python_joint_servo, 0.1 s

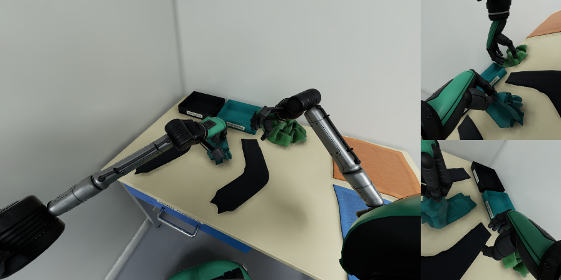R joints 16 43 1 113 41 -82 11, 501 -332 931, -1 0 -100, 100 8 -1, 45, tips 15 17 124, 21 77 125, 5 77 125, -12 78 121, -27 79 109. L joints 58 15 -69 96 34 -44 22, 497 -173 932, 24 -30 -92, -53 75 -39, 0, tips 15 -41 124, 22 -54 127, 8 -54 127, -12 -47 122, -28 -49 109. Torso joints 274. Base. Head -15 40. Camera 122 -22 1331, 68 -20 -71, -26 -97 2
right.servo_j([0.285, 0.745, 0.020, 1.974, 0.724, -1.433, 0.185])
right.gripper.move(0.045)
right.move_thumb(0.015, 0.017, 0.124)
right.move_index(0.021, 0.077, 0.125)
right.move_middle(0.005, 0.077, 0.125)
right.move_ring(-0.012, 0.078, 0.121)
right.move_little(-0.027, 0.079, 0.109)
left.servo_j([1.014, 0.269, -1.212, 1.669, 0.592, -0.766, 0.390])
left.gripper.move(0.000)
left.move_thumb(0.015, -0.041, 0.124)
left.move_index(0.022, -0.054, 0.127)
left.move_middle(0.008, -0.054, 0.127)
left.move_ring(-0.012, -0.047, 0.122)
left.move_little(-0.028, -0.049, 0.109)
torso.move(0.274)
base.move(0.000, 0.000, 0.000)
head.move(-0.263, 0.696)

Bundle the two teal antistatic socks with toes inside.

right.move_index(0.021, 0.078, 0.125)
right.move_middle(0.005, 0.077, 0.126)
right.move_little(-0.028, 0.079, 0.109)
left.servo_j([0.997, 0.285, -1.207, 1.689, 0.574, -0.749, 0.397])
left.move_thumb(0.021, -0.081, 0.100)
left.move_index(0.019, -0.027, 0.113)
left.move_middle(0.005, -0.040, 0.119)
